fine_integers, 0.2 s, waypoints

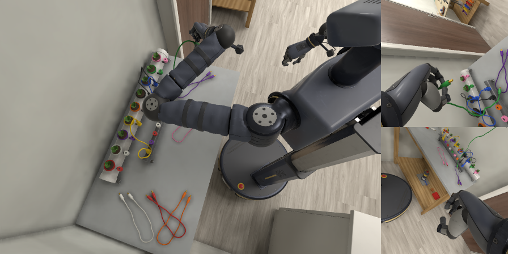R 308 -279 139, 0 0 -100, 34 94 0, 12, tips 18 28 107, 18 66 108, 6 44 74, -10 41 66, -21 39 60. L 512 180 400, 36 49 -79, -81 58 0, 1, tips 18 -35 105, 19 -57 107, 7 -45 63, -10 -43 56, -22 -42 51. Base. Camera -9 483 1106, 30 -13 -94, -54 -84 -5
30819,-27931,13932,5484,30903,-31,1155,1780,2813,10670,1789,6555,10819,587,4382,7434,-984,4065,6596,-2143,3874,5957,51226,18013,40050,-11576,22483,3888,51,1795,-3540,10508,1853,-5695,10732,659,-4485,6274,-1004,-4346,5555,-2199,-4216,5051,0,0,0

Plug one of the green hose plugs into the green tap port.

30823,-27944,13943,5486,30900,-30,1141,1783,2793,10671,1786,6559,10813,582,4384,7446,-988,4076,6553,-2122,3874,5961,51188,18235,45274,-10032,21784,4138,0,1993,-5098,9646,2245,-4007,9563,659,-4487,6265,-1034,-4288,5576,-2163,-4216,5051,-2,0,0
